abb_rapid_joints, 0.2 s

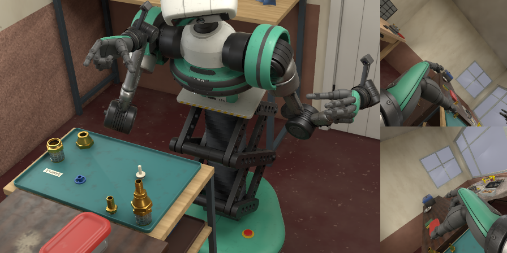R joints 59 1 -28 144 -22 -101 86, 493 -78 346, 82 53 -22, 57 -77 30, 72, tips 15 -12 123, 15 105 124, 6 43 75, -10 40 66, -21 39 60. L joints -4 9 83 135 119 -69 37, 298 425 244, 62 -78 10, -74 -62 -26, 96, tips 15 12 123, 23 -106 124, 6 -106 125, -10 -40 66, -22 -39 60. Torso joints 142. Base. Camera 1493 730 1019, -71 -41 -57, -47 88 -6
T_ROB_R: MoveAbsJ [59.3,1.5,-28.2,144.1,-21.7,-101.2,85.5], vmax, fine, tool0;
T_ROB_R: g_MoveTo 71.6;
T_ROB_R: Set_thumb [15.1,-12.3,123.0];
T_ROB_R: Set_index [14.9,105.4,123.6];
T_ROB_R: Set_middle [6.0,43.2,74.6];
T_ROB_R: Set_ring [-9.9,39.9,66.2];
T_ROB_R: Set_little [-21.0,39.4,59.8];
T_ROB_L: MoveAbsJ [-4.4,9.3,83.3,134.7,118.9,-68.8,36.8], vmax, fine, tool0;
T_ROB_L: g_MoveTo 96.0;
T_ROB_L: Set_thumb [15.1,12.3,123.0];
T_ROB_L: Set_index [23.3,-105.5,124.3];
T_ROB_L: Set_middle [6.2,-106.2,125.3];
T_ROB_L: Set_ring [-9.9,-39.8,66.3];
T_ROB_L: Set_little [-21.5,-38.8,59.7];
Set_torso [141.8];
Set_base [0.0,0.0,0.0];

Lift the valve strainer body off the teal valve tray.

T_ROB_R: MoveAbsJ [59.3,1.5,-28.2,144.0,-21.7,-101.1,85.5], vmax, fine, tool0;
T_ROB_R: g_MoveTo 71.9;
T_ROB_R: Set_thumb [14.9,-12.0,123.1];
T_ROB_R: Set_index [14.8,105.7,124.1];
T_ROB_R: Set_middle [6.1,43.8,75.1];
T_ROB_R: Set_ring [-10.1,40.1,66.2];
T_ROB_R: Set_little [-21.5,38.6,60.4];
T_ROB_L: MoveAbsJ [-3.3,9.5,80.5,134.8,116.1,-68.4,39.0], vmax, fine, tool0;
T_ROB_L: Set_thumb [15.0,12.0,123.1];
T_ROB_L: Set_index [23.1,-105.6,124.2];
T_ROB_L: Set_ring [-10.2,-40.0,66.4];
T_ROB_L: Set_little [-21.3,-39.1,60.1];
Set_base [0.0,0.1,0.0];
